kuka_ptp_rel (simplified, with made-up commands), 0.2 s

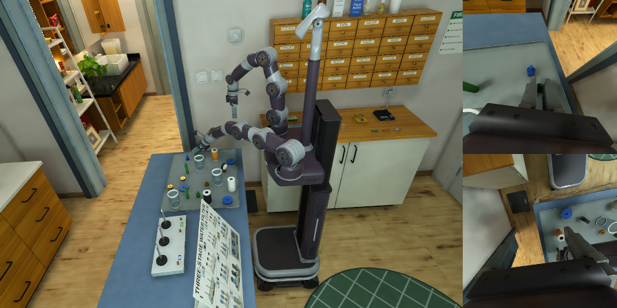R joints 37 3 7 121 0 49 -37, 300 -370 301, 0 0 -100, 0 100 0, 94. L joints -49 87 -3 40 -56 23 -107, 578 -300 77, 66 -27 -70, -38 -93 0, 17. Torso joints 803. Base. Camera 308 1186 1111, 2 -81 -59, -100 2 -6

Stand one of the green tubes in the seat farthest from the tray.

L: PTP_REL {A1 0.02, A2 -0.12, A3 -0.05, A4 0.13, A5 0.22, A6 0.06, A7 -0.22}
L: GRIP(9.7)
